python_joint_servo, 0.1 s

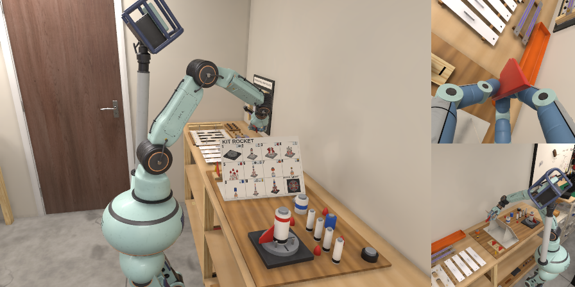R joints -14 22 94 56 49 -30, 537 302 1157, 18 71 -69, 96 4 29, 0, tips 0 -12 144, 3 3 144, -7 4 144. Torso joints 310. Base. Camera -28 -1072 1595, 23 91 -34, 97 -23 2
arm.servo_j([-0.251, 0.385, 1.638, 0.975, 0.854, -0.521])
arm.gripper.move(0.000)
arm.move_thumb(0.000, -0.012, 0.144)
arm.move_index(0.003, 0.003, 0.144)
arm.move_middle(-0.007, 0.004, 0.144)
torso.move(0.310)
base.move(0.000, 0.000, 0.000)

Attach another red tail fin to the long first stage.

arm.servo_j([-0.136, 0.451, 1.540, 1.137, 0.968, -0.735])
arm.gripper.move(0.019)
arm.move_thumb(0.000, 0.008, 0.132)
arm.move_index(-0.022, -0.013, 0.121)
arm.move_middle(0.017, -0.010, 0.123)
